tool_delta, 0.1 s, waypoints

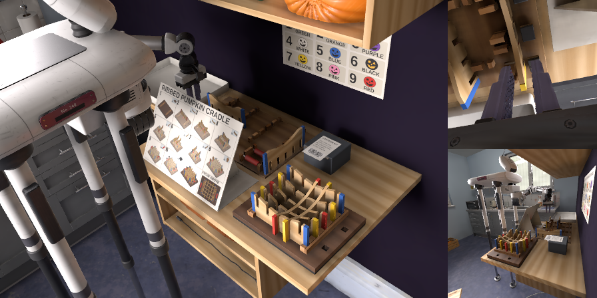R -206 871 1427, 0 100 0, -73 0 -68, 20. Base. Camera 1034, -7 62 78, 99 11 0

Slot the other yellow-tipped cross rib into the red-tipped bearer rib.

R495498508500500500500 B500500500
